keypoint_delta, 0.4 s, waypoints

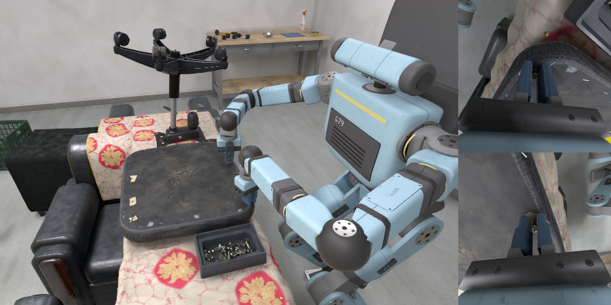R -3 663 1002, 0 100 0, 100 0 8, 11. L 67 669 754, 0 100 0, -80 0 -61, 12. Camera 753, 0 54 84, 100 0 0

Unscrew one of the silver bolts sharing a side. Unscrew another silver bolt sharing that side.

R500500500520500486481500513 L500499500523501499476501501
